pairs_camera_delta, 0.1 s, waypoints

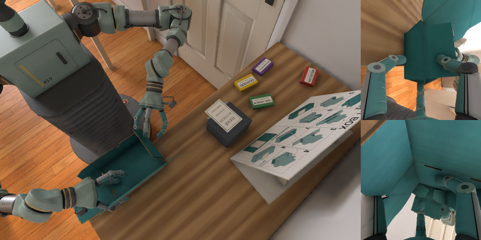R -202 220 759, 78 -5 62, -32 -89 32, 71, tips 0 -45 147, 35 20 145, -39 22 147. L -117 47 809, -15 99 1, -4 0 -100, 76, tips 0 46 147, 37 -22 146, -41 -25 147. Base. Camera 804, -7 -42 -90

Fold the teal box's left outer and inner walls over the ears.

R: position x=+0 y=+6 z=+17 rotation rx=-1.0 ry=-0.8 rz=-0.2 grip=+32 thumb thumb_x=+0 thumb_y=+4 thumb_z=+0 index index_x=+52 index_y=+5 index_z=-9 middle middle_x=+0 middle_y=+0 middle_z=+0 | L: position x=-7 y=+10 z=-3 rotation rx=+4.4 ry=+8.9 rz=+4.4 grip=-17 thumb thumb_x=+0 thumb_y=-7 thumb_z=-1 index index_x=-8 index_y=+4 index_z=-2 middle middle_x=+10 middle_y=+7 middle_z=-1 | base forward=+0 left=+0 turn_left=+0.0
